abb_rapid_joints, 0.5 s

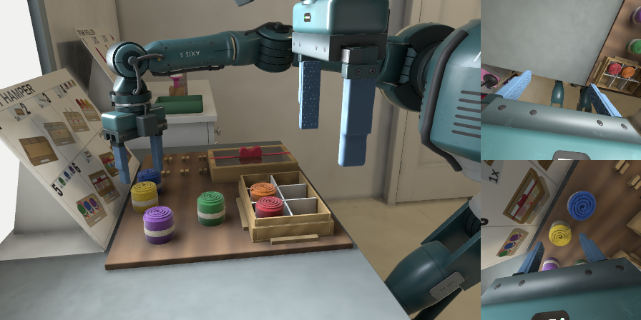R joints 100 9 -111 34 -67 88 -112, 637 -154 93, -1 1 -100, -71 -70 0, 69. L joints 124 46 -95 104 118 -103 60, 399 197 254, 0 0 -100, 0 -100 0, 110. Torso joints 243. Base. Camera 527 539 357, -11 -93 -34, -99 13 -3
T_ROB_R: MoveAbsJ [100.3,8.8,-111.4,34.4,-67.0,87.7,-111.6], vmax, fine, tool0;
T_ROB_R: g_MoveTo 68.5;
T_ROB_L: MoveAbsJ [124.2,46.4,-95.0,104.5,118.1,-103.0,60.4], vmax, fine, tool0;
T_ROB_L: g_MoveTo 110.0;
Set_torso [243.4];
Set_base [0.0,0.0,0.0];

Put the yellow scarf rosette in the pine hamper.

T_ROB_R: MoveAbsJ [97.6,8.6,-111.9,34.4,-68.1,84.8,-111.0], vmax, fine, tool0;
T_ROB_R: g_MoveTo 44.8;
